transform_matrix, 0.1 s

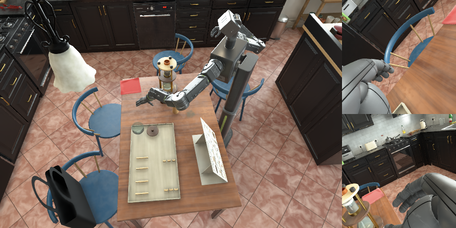R 301 -341 448, 8 86 -50, 100 -9 0, 27, tips 13 20 105, 18 59 106, 3 59 106, -11 60 102, -23 61 92. L 473 478 209, -1 -1 -100, -90 -43 1, 81, tips 13 23 96, 17 -102 97, 3 -103 98, -10 -103 94, -24 -98 77. Base. Camera -268 1220 1516, 32 -49 -81, -84 -55 0
right matrix: 0.044 0.996 0.076 0.301 0.501 -0.087 0.861 -0.341 0.864 0.000 -0.503 0.448; gripper: 0.027; thumb: 0.013 0.020 0.105; index: 0.018 0.059 0.106; middle: 0.003 0.059 0.106; ring: -0.011 0.060 0.102; little: -0.023 0.061 0.092
left matrix: 0.432 -0.902 -0.006 0.473 -0.902 -0.432 -0.008 0.478 0.005 0.009 -1.000 0.209; gripper: 0.081; thumb: 0.013 0.023 0.096; index: 0.017 -0.102 0.097; middle: 0.003 -0.103 0.098; ring: -0.010 -0.103 0.094; little: -0.024 -0.098 0.077
base: 0.000 0.000 0.000

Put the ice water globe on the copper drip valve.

right ring: -0.011 0.059 0.102
left matrix: 0.603 -0.798 -0.003 0.466 -0.798 -0.603 0.003 0.537 -0.004 0.001 -1.000 0.176; index: 0.017 -0.101 0.096; little: -0.024 -0.100 0.076
